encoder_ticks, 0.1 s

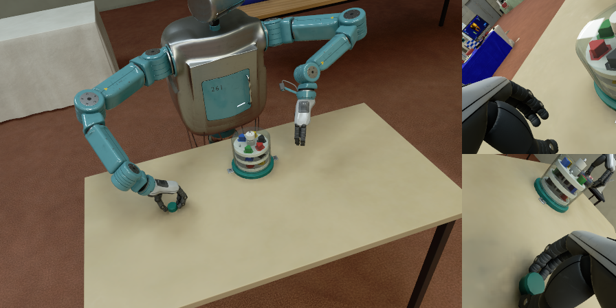R joints 101 64 -114 80 135 -62 -93, 483 -355 15, 0 -1 -100, 0 100 -1, 30, tips 15 23 125, 24 68 126, 6 68 126. L joints 116 49 -114 125 60 -50 57, 484 135 111, 0 0 -100, -85 53 0, 29, tips 15 -24 124, 24 -69 125, 7 -69 125. Torso joints 235. Base. Camera 1399 -414 941, -74 23 -64, 38 92 -10
3198,2774,748,2962,3585,1342,990,30,15,23,125,24,68,126,6,68,126,3371,2611,756,3474,2728,1481,2697,29,15,-24,124,24,-69,125,7,-69,125,235,0,0,2048

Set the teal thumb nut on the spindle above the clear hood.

3198,2774,748,2962,3585,1342,990,14,15,25,124,24,63,126,6,63,126,3371,2611,756,3473,2728,1481,2697,30,15,-25,124,24,-69,125,7,-69,125,235,0,0,2048
